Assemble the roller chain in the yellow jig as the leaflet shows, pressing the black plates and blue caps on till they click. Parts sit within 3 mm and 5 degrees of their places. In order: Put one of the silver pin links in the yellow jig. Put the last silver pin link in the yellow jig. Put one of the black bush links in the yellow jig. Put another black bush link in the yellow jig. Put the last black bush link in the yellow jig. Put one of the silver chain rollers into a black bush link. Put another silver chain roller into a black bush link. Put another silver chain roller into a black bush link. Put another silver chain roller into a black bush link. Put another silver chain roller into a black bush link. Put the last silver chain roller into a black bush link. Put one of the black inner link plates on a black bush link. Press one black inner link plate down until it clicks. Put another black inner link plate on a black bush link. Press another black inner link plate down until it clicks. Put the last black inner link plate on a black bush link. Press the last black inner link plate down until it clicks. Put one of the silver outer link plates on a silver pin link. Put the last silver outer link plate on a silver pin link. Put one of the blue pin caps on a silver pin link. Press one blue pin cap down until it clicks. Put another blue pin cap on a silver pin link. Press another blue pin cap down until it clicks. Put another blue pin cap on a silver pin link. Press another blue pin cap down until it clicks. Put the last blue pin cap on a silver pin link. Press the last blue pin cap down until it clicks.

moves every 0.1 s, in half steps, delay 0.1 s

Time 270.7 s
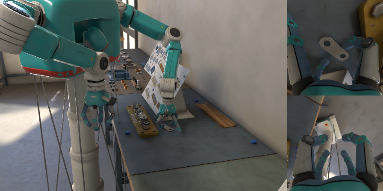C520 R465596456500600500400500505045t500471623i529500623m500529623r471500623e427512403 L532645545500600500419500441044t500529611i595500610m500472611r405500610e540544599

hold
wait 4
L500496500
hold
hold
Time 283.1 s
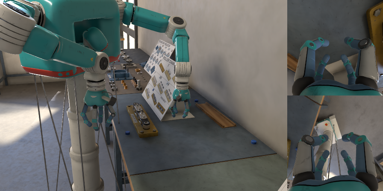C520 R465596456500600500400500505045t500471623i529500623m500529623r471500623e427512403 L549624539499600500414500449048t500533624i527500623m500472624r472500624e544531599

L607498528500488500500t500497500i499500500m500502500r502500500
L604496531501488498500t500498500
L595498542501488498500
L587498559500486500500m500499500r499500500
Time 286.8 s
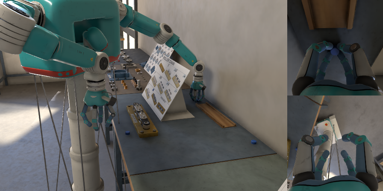C520 R465596456500600500400500505045t500471623i529500623m500529623r471500623e427512403 L586644635500600501447501415018t500515623i515500623m500484623r484500623e531543636

Li472500481m500529480
Li473500482
hold
Lt500484490i477500485m500527483r526500483
Lt500487493i481500490m500522488r522500488
L500494500
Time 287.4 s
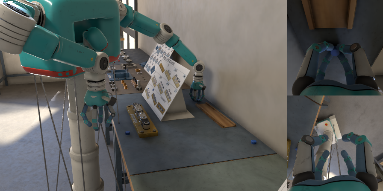C520 R465596456500600500400500505045t500471623i529500623m500529623r471500623e427512403 L586644635500600501447501415016t500513622i514500621m500484622r485500622e531543636

L500470500
L498448493m499522487
L498450457500508500500
L500466417500514500500
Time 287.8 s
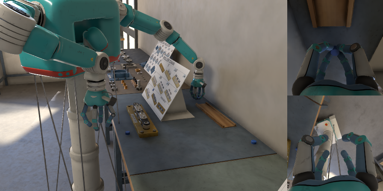C520 R465596456500600500400500505045t500471623i529500623m500529623r471500623e427512403 L586638634500600501447501415016t500514622i514500622m500484623r485500623e531537640

L501480396500518500500
L500488392499518502500
L502490394499518502500
L500490394500518500500
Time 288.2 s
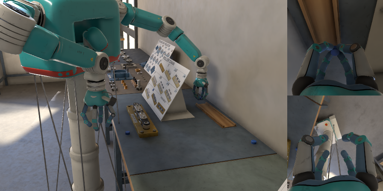C520 R465596456500600500400500505045t500471623i529500623m500529623r471500623e427512403 L587633614500600501437501422016t500514622i514500622m500484623r485500623e535533635

L500490392500518500500
L500490392498520499500
L502488393498520499500e520502431
L502488394500518500500e516504425
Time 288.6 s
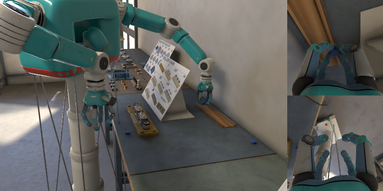C520 R465596456500600500400500505045t500471623i529500623m500529623r471500623e427512403 L587632590500600500426500432016t500514622i514500622m500484623r485500623e540534623

L500488394500518500500t500487493m499523487r522500487
L498490393501518498500m499523487
L488490396501520498500m499523487
L472488401500522500500m499522487
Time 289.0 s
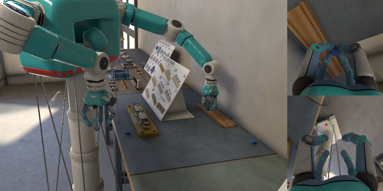C520 R465596456500600500400500505045t500471623i529500623m500529623r471500623e427512403 L588630566500600501418501443016t500514622i514500622m500484623r485500623e543536606

L447488415498522499500m499522487
L425488431498522499500m499522487
L409488453500520500500m498522487
L397488467500520500500m498522487
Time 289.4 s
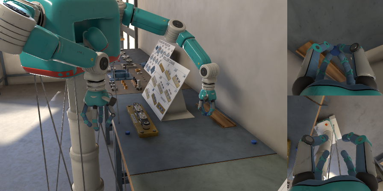C520 R465596456500600500400500505045t500471623i529500623m500529623r471500623e427512403 L578628547501600500409501458016t500514622i514500622m500484623r485500623e543535597

L396490476499518502500m498522487
L394490477499518502500m498523486
L393490479500518500500m498523486
L393490479500518500500m498523486
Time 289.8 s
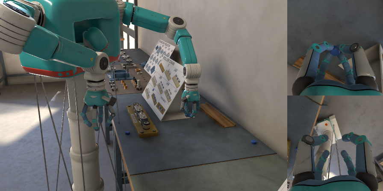C520 R465596456500600500400500505045t500471623i529500623m500529623r471500623e427512403 L556626540501600500404501472016t500514622i514500622m500484623r485500623e544531599

L393490479499520502500m498522487
L393490485499520502500m498523486
L397490504500520500500m498523486
L398492525500522500500m498523486
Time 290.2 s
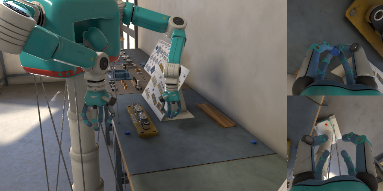C520 R465596456500600500400500505045t500471623i529500623m500529623r471500623e427512403 L532625536501600500401501486016t500514622i514500622m500484623r485500623e544531595

L411494553501522503500m498523486e501502515
L426494576501520503500m498523486e502498530
L441496589500520500500m498523486
L447498596500520500500m498523486
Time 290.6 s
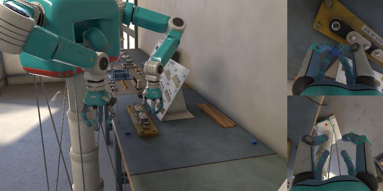C520 R465596456500600500400500505045t500471623i529500623m500529623r471500623e427512403 L513624545500600500400500502016t500514622i514500622m500484623r485500623e544532598

L450498599500518500500m498523486
L452500593500518500500m498523486
L464512572500514500500m497523486
L476522549502510501500m497523486
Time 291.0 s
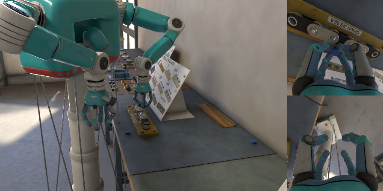C520 R465596456500600500400500505045t500471623i529500623m500529623r471500623e427512403 L502624566501600500401501517016t500514622i514500622m500484623r485500623e543533612

L487514525m497523486
L495504509m497523486
Lm497523486
Lm497523486
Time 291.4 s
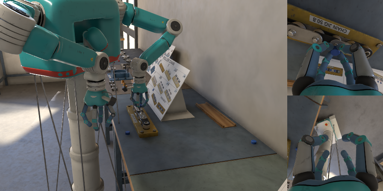C520 R465596456500600500400500505045t500471623i529500623m500529623r471500623e427512403 L498627573501600500402500521016t500514622i514500622m500484623r485500623e541535616

Lt499489495i484500491m497520488r520500489
L498502499t499492496i488500494m497516491r516500491
L496506499t499494497i491500496m497514493r513500493
L496506499t499496498i494500498m497511495r511500495
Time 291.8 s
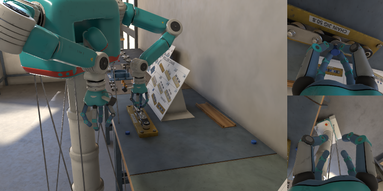C520 R465596456500600500400500505045t500471623i529500623m500529623r471500623e427512403 L498628573501600500402500521017t500514623i514500622m500484623r484500623e541536616

L498506499i495500498m497510496r509500496
L499508502t500497498i495500498m498508496r508500496
L499508502t500497499i495500498m498507497r507500497
Lm498508497
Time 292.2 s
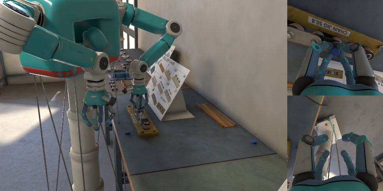C520 R465596456500600500400500505045t500471623i529500623m500529623r471500623e427512403 L498630573501600500402501521018t500516623i516500623m500484623r485500622e541537615

Li495500498m498507497
Lm498507497
Lt500496498m498507497
Lt500497499i496500499m498505498r506500498
Lt500499499i499500499m499502499r502500499
Lt500501500i501500500m500499500r499500500
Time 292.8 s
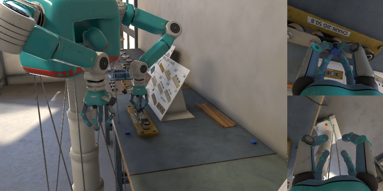C520 R465596456500600500400500505045t500471623i529500623m500529623r471500623e427512403 L498630573501600500402500521018t500516623i516500623m500484623r484500623e541538615

Lt500502500i502500500m500498500r498500500
Lt500504500i504500500m500497500r497500500
Lt500505500i505500500m500496500r496500500
Lt500506500i506500500m500494500r494500500
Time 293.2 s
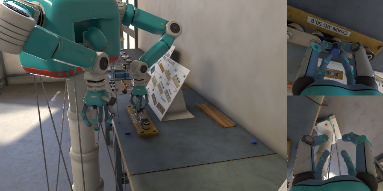C520 R465596456500600500400500505045t500471623i529500623m500529623r471500623e427512403 L498630573501600500402500521022t500518623i518500623m500482623r482500623e541538615

hold
hold
hold
hold
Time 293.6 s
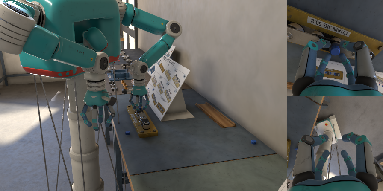C520 R465596456500600500400500505045t500471623i529500623m500529623r471500623e427512403 L498630573500600500402500521034t500524623i523500623m500477623r477500623e541538615

L498488499
L497478501
L493478502
L488482504
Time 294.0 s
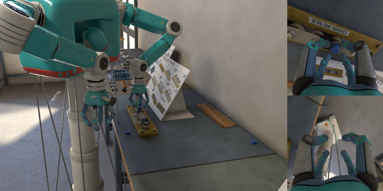C520 R465596456500600500400500505045t500471623i529500623m500529623r471500623e427512403 L498628573500600500402500521034t500524623i524500623m500476623r476500623e541537616

L481490506498500499500
L476496506
L481500506499500502500
L490504503
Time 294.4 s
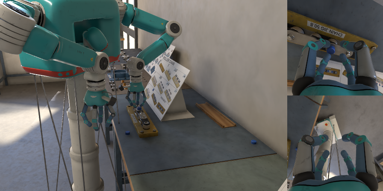C520 R465596456500600500400500505045t500471623i529500623m500529623r471500623e427512403 L494626574500600500402501521034t500524623i524500623m500476623r476500623e541538616

L497510501
L497512501
L496514501
L496520501
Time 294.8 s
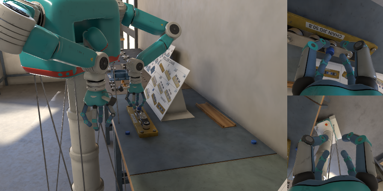C520 R465596456500600500400500505045t500471623i529500623m500529623r471500623e427512403 L494628574501600499402501521033t500524623i524500623m500478621r476500623e540539617

L495522502m500498503
L491524501
L490524503m500495506
Lm500494508
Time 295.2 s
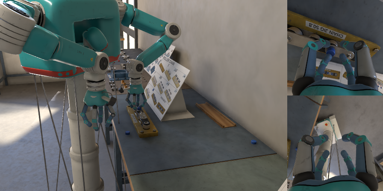C520 R465596456500600500400500505045t500471623i529500623m500529623r471500623e427512403 L494629573502600499402503520031t500524623i524500623m500480617r476500623e540540616

Lm500493509
Lm500491510
L489516502m500490511
L490494499m500489511e505494487
L496474486502504507500t500501500i501500500m500487510r499500500
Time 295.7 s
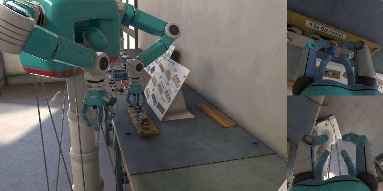C520 R465596456500600500400500505045t500471623i529500623m500529623r471500623e427512403 L494629573503600499402503520030t500524623i524500623m500480619r476500623e540540617

L514476448501512504500
L525482411499520502500m500497500
L512490394500524500500m500505496
L491496393500524500500m500506495
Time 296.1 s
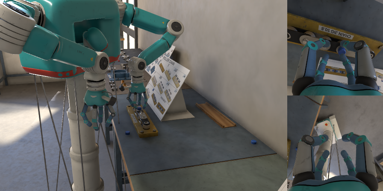C520 R465596456500600500400500505045t500471623i529500623m500529623r471500623e427512403 L497624563500600499404501529043t500525623i524500623m500469629r475500623e543536606

L469498397500524500500m500505496
L451504406500524500500
L446522419500520500500
L453542434500516500500
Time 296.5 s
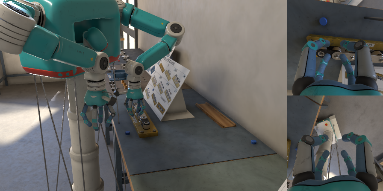C520 R465596456500600500400500505045t500471623i529500623m500529623r471500623e427512403 L491625541500600500411500546036t500525623i524500623m500475624r475500623e540538583

L472554460498510499500
L486552485498506499500
L495530496
L498508499
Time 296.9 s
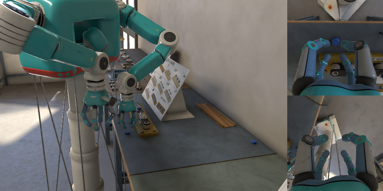C520 R465596456500600500400500505045t500471623i529500623m500529623r471500623e427512403 L485635530500600500415500553036t500525623i524500623m500476624r475500623e532547572

hold
hold
L497512503
L495526502501500503500
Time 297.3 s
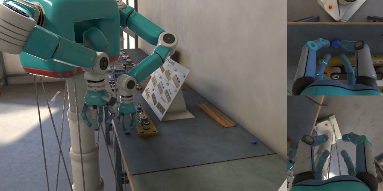C520 R465596456500600500400500505045t500471623i529500623m500529623r471500623e427512403 L485637530500600499415501553036t500525623i524500623m500476623r475500623e532548572

L497532501
L499528502
L497516501
hold
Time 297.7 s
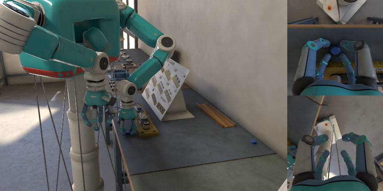C520 R465596456500600500400500505045t500471623i529500623m500529623r471500623e427512403 L484644531499600500415499553036t500525623i524500623m500476623r475500623e530551572

Lm500499500
Lt500496500i495500500m500504500r504500500
Lt500488500i488500500m500512500r512500500
Lt500488500
L499500502t500496499i494500498m500505498r505500498
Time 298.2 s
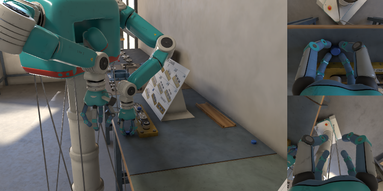C520 R465596456500600500400500505045t500471623i529500623m500529623r471500623e427512403 L484644530499600500415499553024t500518623i519500624m500481623r481500623e529552572

Lt500490495i484500492m500515492r515500492
Lt500482489i475500484m500526484r525500484
Lt500479486i471500480m500529480r529500480
hold
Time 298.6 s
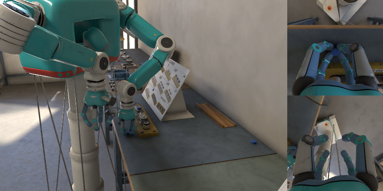C520 R465596456500600500400500505045t500471623i529500623m500529623r471500623e427512403 L484644531499600500415499553016t500515623i514500622m500485622r485500622e529552572

Lt500480487r528500481
hold
hold
L500476500
L501452503
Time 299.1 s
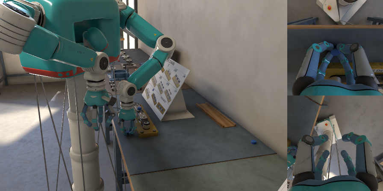C520 R465596456500600500400500505045t500471623i529500623m500529623r471500623e427512403 L484644531499600500415499553016t500514622i514500622m500485622r485500622e529552572

L511432510
L524422521500502500500
L540428536500506500500
L553446549500506500500
